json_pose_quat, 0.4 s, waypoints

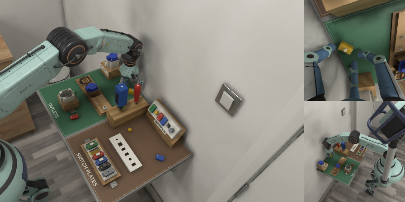R 617 218 854, 0 0 -100, -78 63 0, 47, tips 0 -60 147, 15 9 147, -15 9 147. Base. Camera 164 -578 1776, 42 53 -74, 86 -49 14
{"arm": {"position": [0.617, 0.218, 0.854], "rotation": [0.001, 0.432, -0.902, -0.001], "gripper": 0.047, "thumb": [0.000, -0.060, 0.147], "index": [0.015, 0.009, 0.147], "middle": [-0.015, 0.009, 0.147]}, "base": [0.000, 0.000, 0.000]}

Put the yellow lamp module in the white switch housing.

{"arm": {"position": [0.621, 0.218, 0.826], "rotation": [0.001, 0.432, -0.902, 0.003], "index": [0.016, 0.009, 0.146]}}
